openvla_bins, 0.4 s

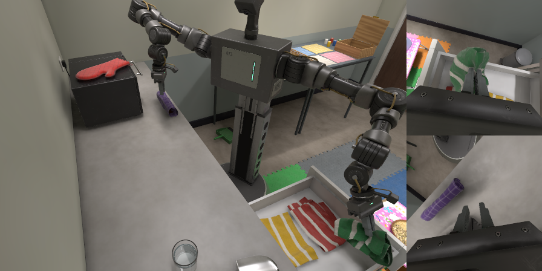R -222 -240 1299, 0 78 63, -5 63 -78, 24. L 567 326 816, 24 97 8, -90 26 -34, 5. Camera 1739, 0 -78 -63

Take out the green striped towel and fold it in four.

128 128 128 128 128 128 55 128 122 124 125 128 128 7
